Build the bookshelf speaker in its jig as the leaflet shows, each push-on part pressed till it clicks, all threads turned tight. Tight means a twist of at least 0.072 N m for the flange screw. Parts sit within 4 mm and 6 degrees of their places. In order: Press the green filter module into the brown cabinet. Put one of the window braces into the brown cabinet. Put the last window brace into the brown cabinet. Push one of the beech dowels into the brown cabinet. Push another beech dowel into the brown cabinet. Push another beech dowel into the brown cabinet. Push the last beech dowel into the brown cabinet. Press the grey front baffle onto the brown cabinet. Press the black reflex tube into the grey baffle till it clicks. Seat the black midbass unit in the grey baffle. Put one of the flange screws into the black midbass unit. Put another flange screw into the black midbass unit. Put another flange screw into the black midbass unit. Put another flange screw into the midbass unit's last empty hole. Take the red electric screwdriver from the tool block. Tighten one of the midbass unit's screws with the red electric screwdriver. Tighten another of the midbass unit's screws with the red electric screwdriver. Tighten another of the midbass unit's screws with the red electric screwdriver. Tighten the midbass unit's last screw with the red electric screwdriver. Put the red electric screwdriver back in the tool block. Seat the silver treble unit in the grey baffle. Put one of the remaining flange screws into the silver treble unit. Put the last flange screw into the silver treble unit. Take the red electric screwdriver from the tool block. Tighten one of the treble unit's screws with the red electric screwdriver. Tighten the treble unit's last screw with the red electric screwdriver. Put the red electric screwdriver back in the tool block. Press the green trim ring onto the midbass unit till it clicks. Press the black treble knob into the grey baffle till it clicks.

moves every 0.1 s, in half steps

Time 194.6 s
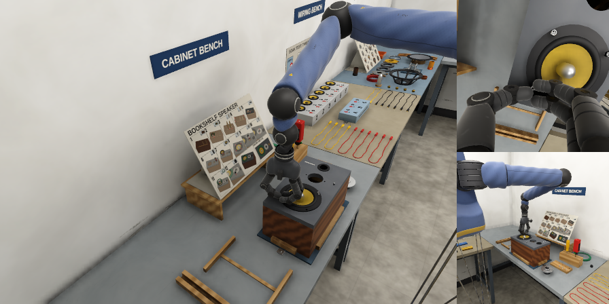C535 R537677432500600500592500461000t500489659i515509660m485507659e594549512

Rt500495500i500505500m500505500
Rt500495500i500509500m500507501
Rt500496500i500508500m500506501
Ri500504500m500505501
hold
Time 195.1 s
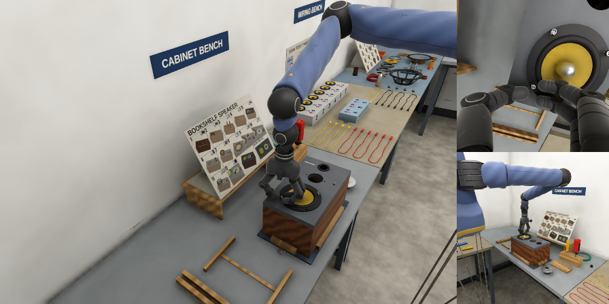C535 R537677432500600500592500461013t500482659i515518660m485516660e594549512

Ri500499500
hold
hold
R502472498
R506448503
R517442519
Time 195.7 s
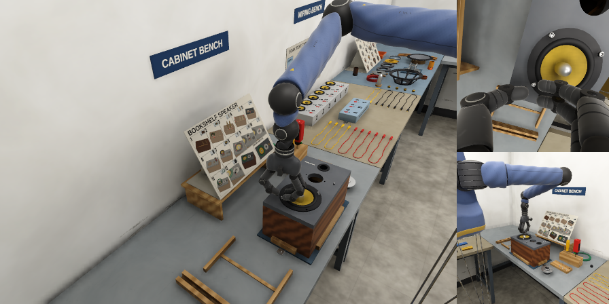C535 R537672432500600500592500461014t500481659i515517660m485517660e595546513

R532452540
R548466561e579478550
R558482577e592486554
R564496586e600498554
R564506586e605504552
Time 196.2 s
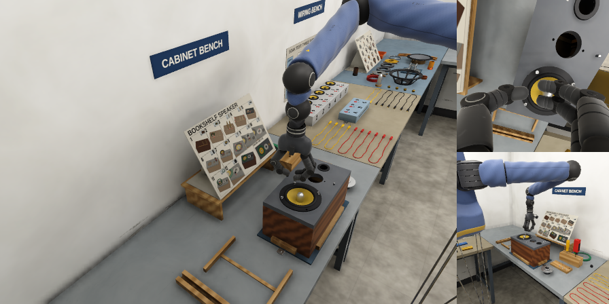C535 R549665450499600500592500461014t500481659i515517660m485517660e616541525

R565510584e606512547
R565508584e610512543
R567510585e611512537
R564510586e614512534
R566512586e613512528
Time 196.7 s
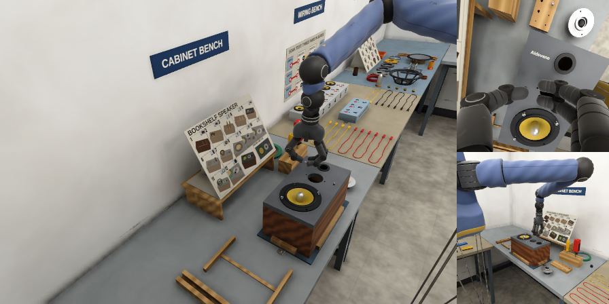C535 R567668473499600500592500461014t500481659i515517660m485517660e645543536

R567514584e608514521
R563518584e605518516
R563524584e602518511
R561532582e600518509
R560538577
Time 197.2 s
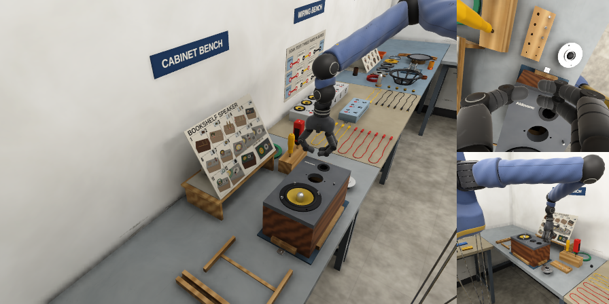C535 R582674494500600500592500462014t500481659i515517660m485518660e673547540

R559550573
R553560568
R546570561
R538580551
R528590535e506528499
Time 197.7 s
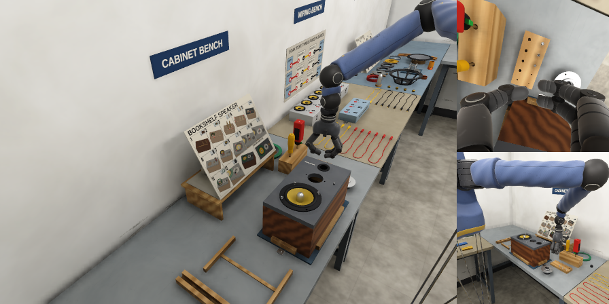C535 R597693514500600499592499462014t500481659i515517660m485518660e688555540

R519594521e488528500
R510580510e482526501
R504558501e488528500
R500530498e500528498
Re506512499
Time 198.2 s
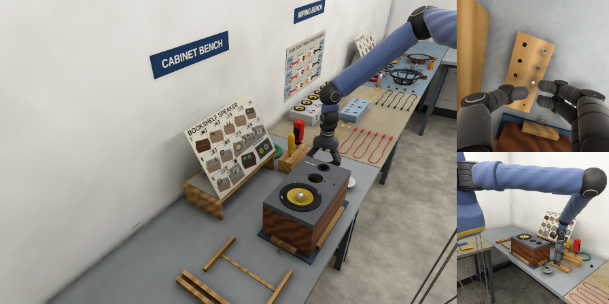C535 R599712518500600500592499461014t500481659i515517660m485518660e685562540

hold
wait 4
R500496498
hold
hold
hold
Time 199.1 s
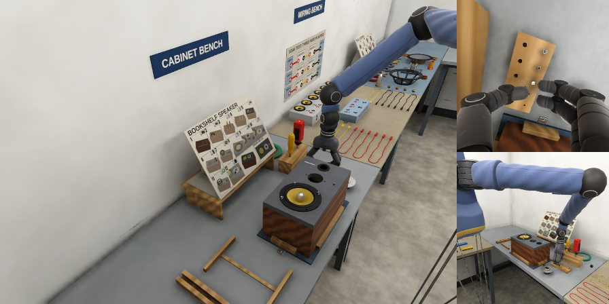C535 R599712518500600500592500461014t500481659i515517660m485518660e685562540

R501510496
R501522496
R501526496
R500522498
R502512498
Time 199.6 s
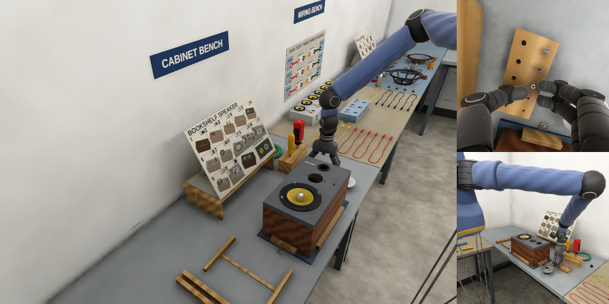C535 R599717518500600500592500461014t500481659i515517660m485518660e682564540

hold
R501496496
hold
Rt500504500i500496500m500496500
Rt500505500i500495500m500495500
